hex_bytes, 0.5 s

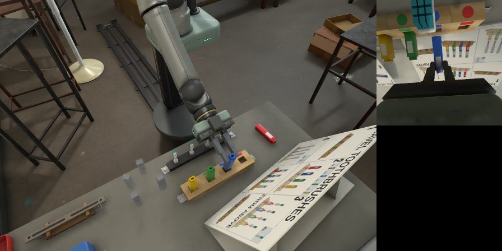R 85 576 344, 46 38 -81, 87 0 49, 21. Camera 688, -4 78 62, 100 6 0

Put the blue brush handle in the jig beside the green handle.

8B7806837800800800FEB
